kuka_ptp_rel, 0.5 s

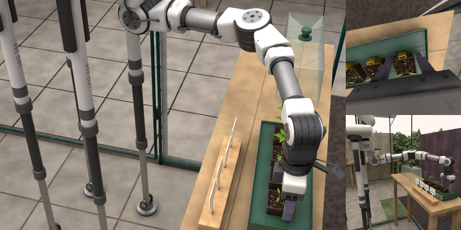R joints 2 99 102 61 76 84 -74, 801 -339 68, 0 1 -100, 23 -97 -1, 66. Torso joints 634. Base. Camera 891 -1147 958, -33 70 -63, 90 43 0

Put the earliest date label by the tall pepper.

PTP_REL {A1 -0.05, A2 3.87, A3 -2.91, A4 -0.19, A5 -1.85, A6 4.45, A7 9.33}
